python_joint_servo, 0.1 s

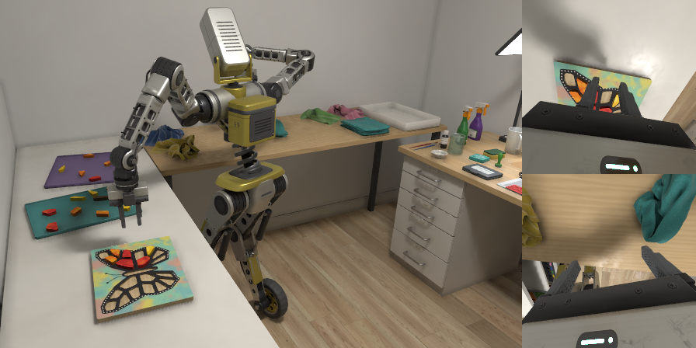R joints -8 110 27 120 -64 95 -142, 321 -338 258, 0 0 -100, 0 -100 0, 110. L joints 38 146 -124 96 156 -39 -125, -147 595 87, 0 0 -100, -43 -90 0, 35. Torso joints 393. Base. Camera -1236 1160 750, 64 -66 -39, -72 -70 1
right.servo_j([-0.139, 1.923, 0.468, 2.102, -1.111, 1.652, -2.482])
right.gripper.move(0.110)
left.servo_j([0.668, 2.551, -2.171, 1.670, 2.718, -0.688, -2.185])
left.gripper.move(0.035)
torso.move(0.393)
base.move(0.000, 0.000, 0.000)

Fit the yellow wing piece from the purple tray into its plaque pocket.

right.servo_j([-0.139, 1.920, 0.466, 2.104, -1.112, 1.652, -2.481])
left.servo_j([0.599, 2.510, -2.022, 1.737, 2.655, -0.669, -1.980])
